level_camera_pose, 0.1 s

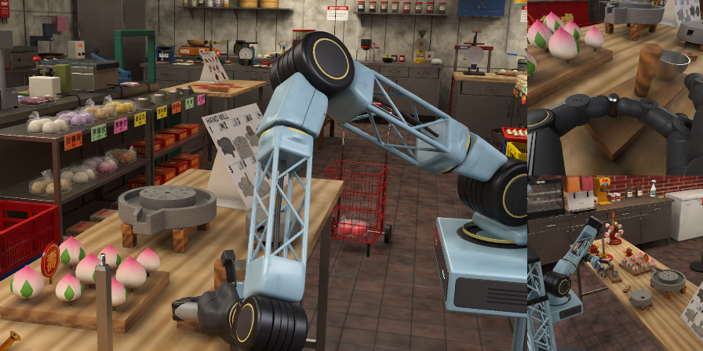R -89 493 1118, -40 25 88, 91 0 41, 6, tips 0 -18 158, 30 95 176, 0 12 160, -30 95 176. Camera 539, 1 22 97, 100 -3 0
R478623530460525588591500541006t500500500i500500500m500500500r500500500

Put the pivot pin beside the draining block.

R478623530460525588591500541008t500499500m500501500r500501500
